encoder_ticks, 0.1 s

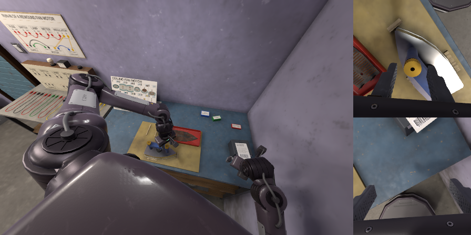R joints -5 12 -24 119 -15 -91 41, 433 -101 237, 34 0 -94, 0 -100 0, 110. L joints 70 66 -107 112 -58 -20 -158, 346 290 153, 0 0 -100, -95 32 0, 44. Torso joints 933. Head 36 51. Camera 117 47 838, 51 37 -78, 59 -81 0
1987,2181,1778,3403,1881,1012,2514,110,2840,2804,825,3320,1386,1816,254,44,933,2458,2629

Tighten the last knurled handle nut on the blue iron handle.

1986,2181,1778,3404,1881,1012,2514,110,2874,2843,855,3388,1319,1827,339,80,933,2457,2629
